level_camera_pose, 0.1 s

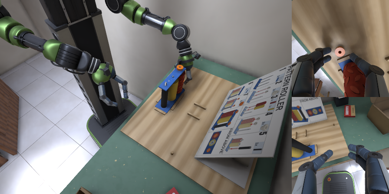R -122 516 403, 48 70 -53, -74 0 -67, 38, tips 0 -28 146, 12 27 147, -12 27 146. L 173 639 635, 0 100 0, 39 0 -92, 45, tips 0 32 146, 12 -31 147, -12 -30 146. Base. Camera 687, -3 78 62, 100 4 0
R469629351548570447426500433038t500500500i500500500m500500500 L543660409500600500539500408045t500500500i500500500m500500500 B500500500

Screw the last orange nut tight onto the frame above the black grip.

L543664409500600500539500408040t500496500i500505500m500503501
